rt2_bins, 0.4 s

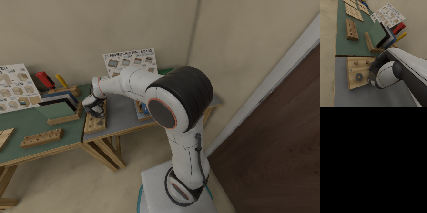R 553 360 50, 2 1 -100, 64 76 2, 19, tips 21 46 177, 34 87 178, 9 85 178, -14 57 83, -30 58 75. Base. Head -19 47. Camera 16 131 595, 65 -23 -73, -33 -94 0

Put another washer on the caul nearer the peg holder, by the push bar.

0 128 126 146 128 128 128 248 128 129 128 128 127 127 128 128 128 127 130 127 127 129 126 128 128 128 128 128
